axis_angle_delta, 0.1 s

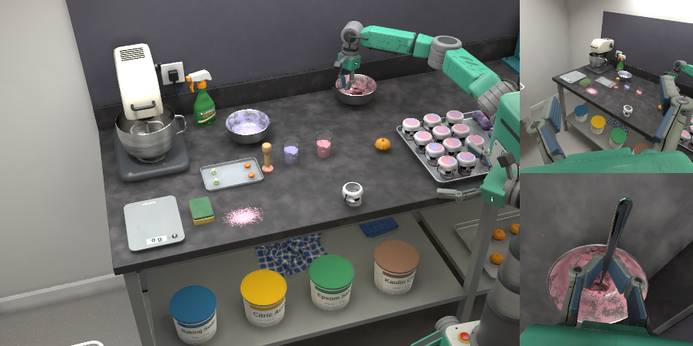R 322 -851 92, 9 5 -100, 49 -87 0, 8. L 395 144 466, 60 -80 -7, -73 -58 35, 116. Base. Camera 977 1113 1322, -12 -77 -63, -98 19 -4

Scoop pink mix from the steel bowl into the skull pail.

right position: 0.1 0.2 2.0; rotation: -0.47 0.88 0.00 6.7; gripper: 0.0
left position: 0.0 0.0 0.0; rotation: -0.86 -0.41 -0.30 0.1
base: 0.0 0.0 0.0
